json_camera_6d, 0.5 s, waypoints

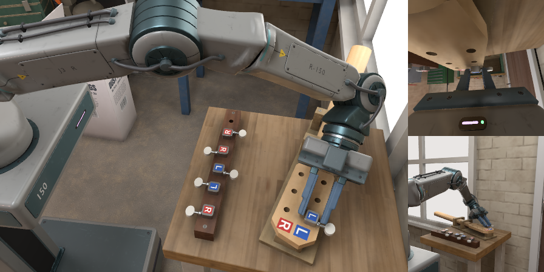R 190 132 575, -37 93 -5, 88 33 -33, 28. Camera 588, -3 -68 -73
{"arm": {"position": [0.190, 0.132, 0.575], "rotation": [0.285, 0.168, 0.944, 0.885, 0.333, -0.326], "gripper": 0.028}}

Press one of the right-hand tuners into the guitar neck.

{"arm": {"position": [0.188, 0.111, 0.552], "rotation": [0.308, 0.161, 0.938, 0.876, 0.336, -0.346], "gripper": 0.028}}
